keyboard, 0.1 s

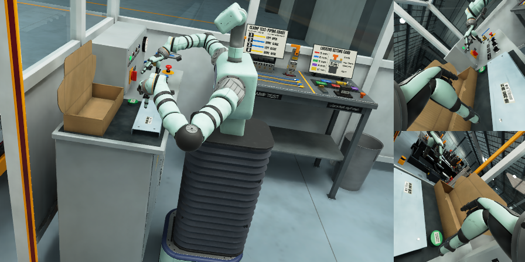R -151 602 1706, -22 95 -21, -68 -31 -67, 61, tips 13 -11 103, 13 89 104, 5 37 62. L -145 598 1386, -19 92 34, 45 39 -80, 61, tips 13 11 103, 13 -89 104, 5 -37 62. Base. Camera 1676, 7 46 88, 99 -15 0

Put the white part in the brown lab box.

R> w1 L> a1 w1
